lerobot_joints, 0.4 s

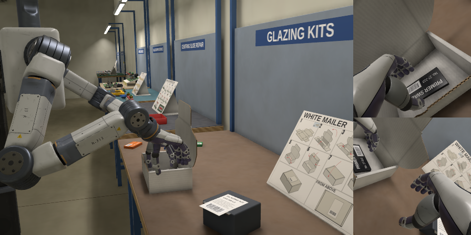R joints -27 24 36 129 53 -71 -20, 363 -401 142, 14 2 -99, 97 18 14, 73, tips 15 3 124, 21 91 125, 4 91 125, -13 91 122, -28 93 108. L joints 55 1 -94 91 18 -72 73, 446 -174 68, 3 -3 -100, -89 45 -4, 67, tips 15 -6 124, 21 -88 125, 4 -88 126, -13 -89 122, -27 -88 110. Torso joints 846. Base. Camera -102 -1285 480, 48 86 -18, 87 -49 -3
{"right_j1.pos": -27.4, "right_j2.pos": 24.4, "right_j3.pos": 36.5, "right_j4.pos": 129.5, "right_j5.pos": 53.2, "right_j6.pos": -70.9, "right_j7.pos": -19.7, "right_grip.pos": 76, "right_thumb_x.pos": 14.9, "right_thumb_y.pos": 3.1, "right_thumb_z.pos": 124.4, "right_index_x.pos": 20.8, "right_index_y.pos": 90.8, "right_index_z.pos": 125.1, "right_middle_x.pos": 3.9, "right_middle_y.pos": 90.9, "right_middle_z.pos": 125.0, "right_ring_x.pos": -12.8, "right_ring_y.pos": 91.3, "right_ring_z.pos": 121.5, "right_little_x.pos": -27.7, "right_little_y.pos": 92.9, "right_little_z.pos": 107.9, "left_j1.pos": 54.8, "left_j2.pos": 1.0, "left_j3.pos": -93.9, "left_j4.pos": 90.6, "left_j5.pos": 17.6, "left_j6.pos": -71.5, "left_j7.pos": 72.8, "left_grip.pos": 70, "left_thumb_x.pos": 14.9, "left_thumb_y.pos": -5.7, "left_thumb_z.pos": 124.4, "left_index_x.pos": 21.1, "left_index_y.pos": -87.8, "left_index_z.pos": 125.4, "left_middle_x.pos": 4.0, "left_middle_y.pos": -88.5, "left_middle_z.pos": 125.7, "left_ring_x.pos": -12.6, "left_ring_y.pos": -88.6, "left_ring_z.pos": 121.9, "left_little_x.pos": -27.0, "left_little_y.pos": -87.7, "left_little_z.pos": 109.6, "t1.pos": 846.3, "forward.pos": 0.0, "left.pos": 0.0, "turn_left.pos": 0.0}

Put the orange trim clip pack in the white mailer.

{"right_j1.pos": -27.3, "right_j2.pos": 24.5, "right_j3.pos": 36.4, "right_j4.pos": 129.5, "right_j5.pos": 53.1, "right_j6.pos": -71.0, "right_j7.pos": -19.6, "right_grip.pos": 76, "right_thumb_x.pos": 14.9, "right_thumb_y.pos": 2.9, "right_thumb_z.pos": 124.3, "right_index_x.pos": 20.8, "right_index_y.pos": 90.6, "right_index_z.pos": 125.0, "right_middle_x.pos": 3.9, "right_middle_y.pos": 90.8, "right_middle_z.pos": 125.0, "right_ring_x.pos": -12.8, "right_ring_y.pos": 91.2, "right_ring_z.pos": 121.5, "right_little_x.pos": -27.7, "right_little_y.pos": 93.0, "right_little_z.pos": 108.0, "left_j1.pos": 59.1, "left_j2.pos": 14.7, "left_j3.pos": -92.8, "left_j4.pos": 107.9, "left_j5.pos": 19.1, "left_j6.pos": -71.9, "left_j7.pos": 70.0, "left_grip.pos": 70, "left_thumb_x.pos": 14.9, "left_thumb_y.pos": -6.0, "left_thumb_z.pos": 124.4, "left_index_x.pos": 21.0, "left_index_y.pos": -88.6, "left_index_z.pos": 125.4, "left_middle_x.pos": 3.9, "left_middle_y.pos": -87.5, "left_middle_z.pos": 125.8, "left_ring_x.pos": -12.6, "left_ring_y.pos": -89.0, "left_ring_z.pos": 121.9, "left_little_x.pos": -27.4, "left_little_y.pos": -89.9, "left_little_z.pos": 109.3, "t1.pos": 846.2, "forward.pos": 0.0, "left.pos": 0.0, "turn_left.pos": 0.0}
